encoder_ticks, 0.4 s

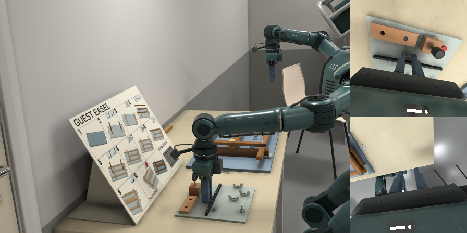R joints 133 69 -110 116 -68 102 48, 361 -313 975, 0 -1 -100, -1 -100 1, 30. L joints 86 68 -90 57 -89 86 -12, 473 586 798, 0 0 -100, -1 -100 0, 17. Torso joints 257. Base. Camera 214 1632 1323, 30 -92 -26, -95 -29 -6
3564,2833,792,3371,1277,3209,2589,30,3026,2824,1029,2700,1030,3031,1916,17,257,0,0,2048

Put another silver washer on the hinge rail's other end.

3564,2833,793,3370,1277,3210,2589,30,3033,2827,1031,2701,1026,3039,1917,0,257,0,0,2048
